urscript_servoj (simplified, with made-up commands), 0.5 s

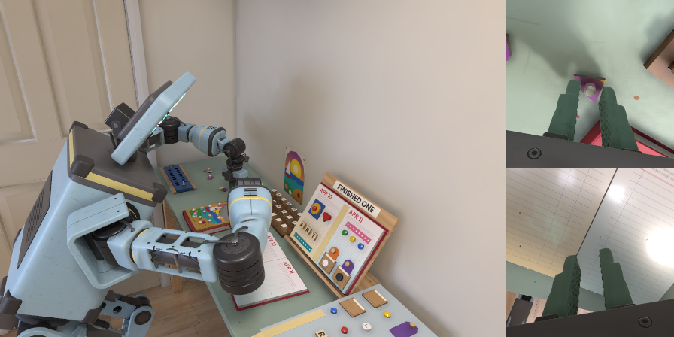R joints 137 55 -97 123 -81 89 -144, 438 -236 82, 1 0 -100, 51 -86 0, 21. L joints 131 35 -101 90 -84 83 -107, 573 191 28, 0 0 -100, 34 -94 0, 21. Torso joints 307. Base. Camera 63 -1037 769, 39 82 -42, 90 -43 1
right: servoj([2.3943, 0.9622, -1.6891, 2.1410, -1.4182, 1.5594, -2.5104])
right: rq_move(207)
left: servoj([2.2800, 0.6104, -1.7662, 1.5623, -1.4678, 1.4531, -1.8603])
left: rq_move(207)
set_torso([0.307])
set_base([0.000, 0.000, 0.0000])

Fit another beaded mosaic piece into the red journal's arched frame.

left: servoj([2.2655, 0.6079, -1.7706, 1.5621, -1.4799, 1.4388, -1.8567])
set_base([0.000, 0.000, 0.0001])
